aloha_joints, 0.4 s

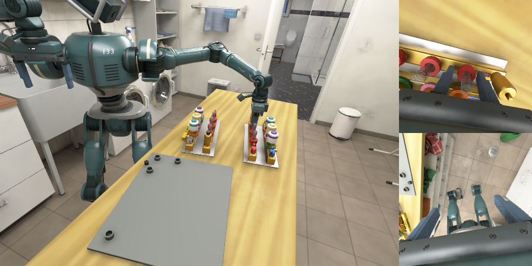R joints 122 28 -88 108 -58 97 -97, 347 -63 1152, 0 0 -100, 0 -100 0, 110. L joints 73 114 -89 83 -81 77 -138, 186 692 922, 0 0 -100, -96 27 0, 45. Torso joints 388. Base. Camera 1007 333 1383, -84 11 -52, 9 99 6
[1.272, 1.990, -1.545, 1.450, -1.418, 1.337, -2.404, 0.41, 2.123, 0.481, -1.533, 1.877, -1.012, 1.692, -1.701, 1.00, 0.388, 0.000, 0.000, 0.000]

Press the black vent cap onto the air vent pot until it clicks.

[1.265, 2.000, -1.500, 1.454, -1.421, 1.378, -2.402, 0.41, 2.123, 0.481, -1.533, 1.877, -1.012, 1.692, -1.701, 1.00, 0.388, 0.000, 0.000, 0.000]
